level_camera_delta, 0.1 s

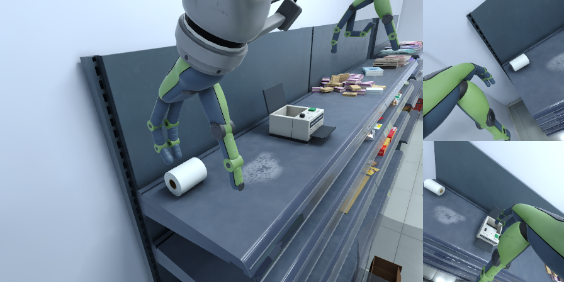R 388 71 657, 0 100 0, -73 0 68, 85, tips 15 -28 141, 15 110 144, 6 34 87. L -31 162 281, 0 100 0, 73 0 -68, 108, tips 15 21 143, 23 -102 144, 6 -103 144. Camera 384, -4 41 91, 100 10 0

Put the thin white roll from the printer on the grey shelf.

R500500500500500500499t500500500i500500500m501499495 L500500500500500500501t500500500i500501500m500500500
